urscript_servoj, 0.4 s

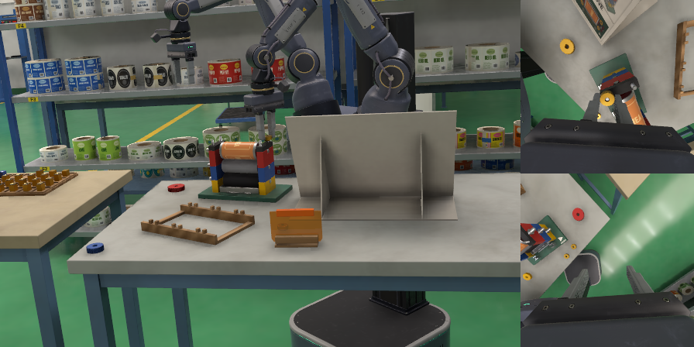R joints 33 13 24 90 -26 76 -4, 427 -375 322, 0 0 -100, 0 -100 0, 70. L joints -56 46 -37 103 11 47 107, 413 20 180, -1 0 -100, 100 -2 -1, 25. Torso joints 595. Base. Camera 1567 1494 565, -58 -77 -26, -78 62 -8
servoj([0.5829, 0.2251, 0.4275, 1.5728, -0.4530, 1.3242, -0.0647]) # right
rq_move(92) # right
servoj([-0.9721, 0.7977, -0.6417, 1.8044, 0.1863, 0.8279, 1.8642]) # left
rq_move(196) # left
set_torso([0.595])
set_base([0.000, 0.000, 0.0000])

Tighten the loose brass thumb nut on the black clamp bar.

servoj([0.5823, 0.2264, 0.4275, 1.5718, -0.4537, 1.3246, -0.0641]) # right
servoj([-0.8065, 0.7356, -0.4098, 1.7964, -0.0480, 0.8288, 1.1539]) # left
rq_move(255) # left
